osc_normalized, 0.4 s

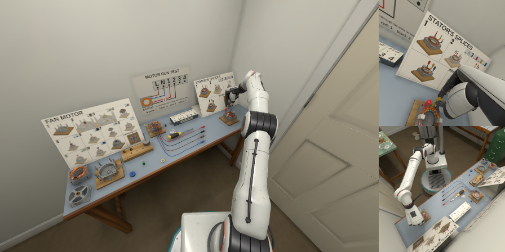R 865 -173 115, 0 0 -100, 97 25 0, 0, tips 21 51 176, 23 80 178, 9 64 89, -15 60 80, -31 60 72. Base. Head -1 42. Camera 26 153 665, 74 -2 -67, -2 -100 0

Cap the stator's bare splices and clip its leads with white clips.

[0.000, 0.004, -0.046, 0.000, 0.000, 0.000, 1.00, 0.008, 0.021, -0.007, 0.007, -0.029, -0.014, 0.000, 0.000, 0.000, 0.000, 0.000, 0.000, 0.000, 0.000, 0.000, 0.000, 0.000, 0.000, 0.000, 0.000]
